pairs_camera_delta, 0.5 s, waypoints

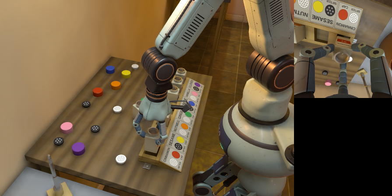R 21 113 857, -4 79 61, -54 50 -68, 44, tips 0 -30 146, 26 15 146, -25 15 146. Base. Camera 1570, 4 -79 -61

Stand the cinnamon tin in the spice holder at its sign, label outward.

position x=-1 y=+9 z=+7 rotation rx=-0.1 ry=+0.2 rz=+0.1 grip=-14 thumb thumb_x=+0 thumb_y=+16 thumb_z=-6 index index_x=-22 index_y=-13 index_z=-11 middle middle_x=+23 middle_y=-11 middle_z=-10 | base forward=+0 left=+0 turn_left=+0.0
